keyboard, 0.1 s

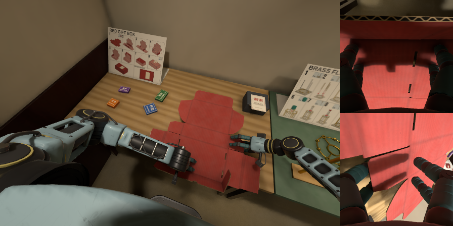R 328 663 290, -57 72 40, -76 -64 6, 52, tips 19 -34 131, 19 34 131, -19 34 131, -19 -34 131. L 50 699 213, 9 96 26, -95 0 31, 112, tips 18 66 131, 19 -66 131, -19 -66 131, -19 66 131. Base. Head 20 54. Camera 1472, 0 81 58, 100 0 0

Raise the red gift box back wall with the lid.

R> f1 L> w1 k2 j1
